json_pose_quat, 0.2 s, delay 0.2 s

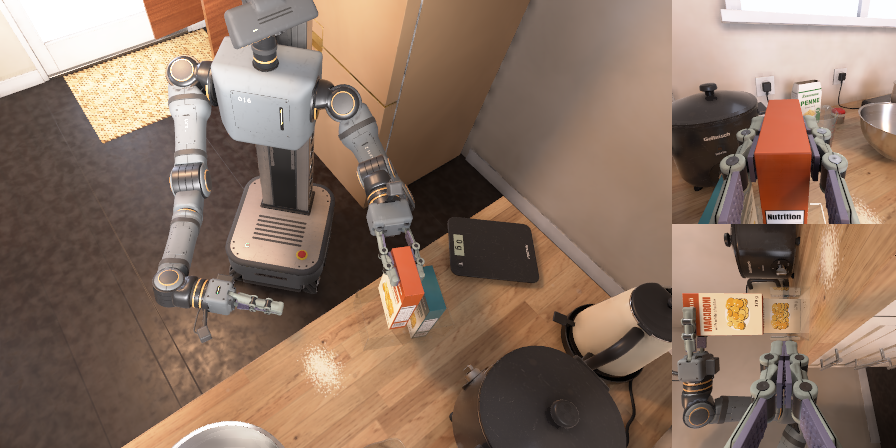R 654 163 67, -1 100 -6, 0 -6 -100, 0. L 616 404 261, 94 35 0, 35 -94 0, 35. Camera 988 291 988, -52 -3 -85, -16 98 6
{"right": {"position": [0.654, 0.163, 0.067], "rotation": [0.686, -0.728, -0.006, 0.003], "gripper": 0.000}, "left": {"position": [0.616, 0.404, 0.261], "rotation": [0.125, -0.695, -0.124, -0.697], "gripper": 0.035}}

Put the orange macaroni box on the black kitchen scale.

{"right": {"rotation": [0.687, -0.727, -0.006, 0.003]}, "left": {"position": [0.595, 0.385, 0.270], "rotation": [0.134, -0.694, -0.133, -0.695], "gripper": 0.033}}
